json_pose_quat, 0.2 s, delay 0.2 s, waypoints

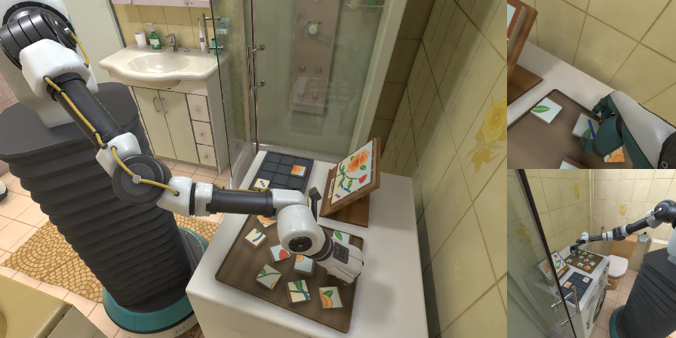R 444 -667 41, 17 16 -97, 70 -71 0, 28, tips 15 16 124, 15 74 125, 6 44 70, -10 40 62, -21 39 56. Base. Camera 108 -892 674, 34 67 -66, 88 -48 -4
{"arm": {"position": [0.444, -0.667, 0.041], "rotation": [0.043, -0.918, -0.377, -0.111], "gripper": 0.028, "thumb": [0.015, 0.016, 0.124], "index": [0.015, 0.074, 0.125], "middle": [0.006, 0.044, 0.070], "ring": [-0.010, 0.040, 0.062], "little": [-0.021, 0.039, 0.056]}, "base": [0.000, 0.000, 0.000]}

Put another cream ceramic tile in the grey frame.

{"arm": {"position": [0.446, -0.635, 0.055], "rotation": [0.010, -0.943, -0.305, -0.134], "gripper": 0.014, "thumb": [0.016, 0.032, 0.122], "index": [0.017, 0.059, 0.122], "middle": [0.006, 0.044, 0.066], "ring": [-0.010, 0.040, 0.058], "little": [-0.021, 0.040, 0.053]}}
